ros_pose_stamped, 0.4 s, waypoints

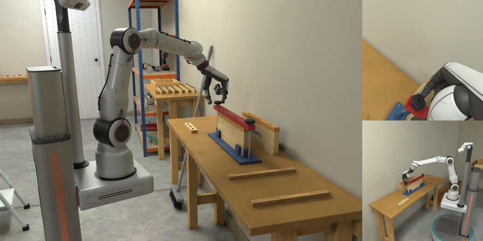R 670 172 200, 0 -1 -100, 98 -19 0, 30, tips 21 33 176, 21 106 179, 9 61 105, -14 57 92, -31 57 82. Base. Camera -255 -1187 511, 45 86 -25, 88 -47 -2
pose: {position: {x: 0.6701, y: 0.1721, z: 0.1995}, orientation: {x: 0.772, y: 0.635, z: -0.001, w: 0.003}}
gripper: {position: 0.0297}
thumb: {thumb_x: 0.0214, thumb_y: 0.0327, thumb_z: 0.1765}
index: {index_x: 0.0213, index_y: 0.1060, index_z: 0.1788}
middle: {middle_x: 0.0088, middle_y: 0.0614, middle_z: 0.1049}
ring: {ring_x: -0.0139, ring_y: 0.0570, ring_z: 0.0924}
little: {little_x: -0.0306, little_y: 0.0565, little_z: 0.0821}
base: {forward: 0.0000, left: 0.0000, turn_left: 0.000}

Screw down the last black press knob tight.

pose: {position: {x: 0.6981, y: 0.1625, z: 0.1991}, orientation: {x: 0.737, y: 0.676, z: 0.000, w: 0.000}}
gripper: {position: 0.0265}
thumb: {thumb_x: 0.0208, thumb_y: 0.0331, thumb_z: 0.1765}
index: {index_x: 0.0213, index_y: 0.0990, index_z: 0.1778}
middle: {middle_x: 0.0088, middle_y: 0.0616, middle_z: 0.1050}
ring: {ring_x: -0.0141, ring_y: 0.0570, ring_z: 0.0935}
little: {little_x: -0.0298, little_y: 0.0560, little_z: 0.0840}
